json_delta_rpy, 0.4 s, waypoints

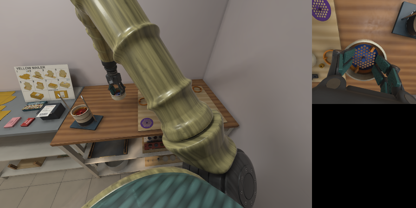R 780 -317 176, 0 0 -100, 82 57 0, 68. Base. Head -44 43. Camera 110 -58 677, 53 -51 -68, -69 -72 0

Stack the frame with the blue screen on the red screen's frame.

{"arm": {"position": {"x": 91.3, "y": 121.5, "z": 11.5}, "rotation": {"roll": 0.1, "pitch": -0.2, "yaw": 3.7}, "grip": 0.61}, "base": {"forward": -0.2, "left": 0.0, "turn_left": 0.0}}
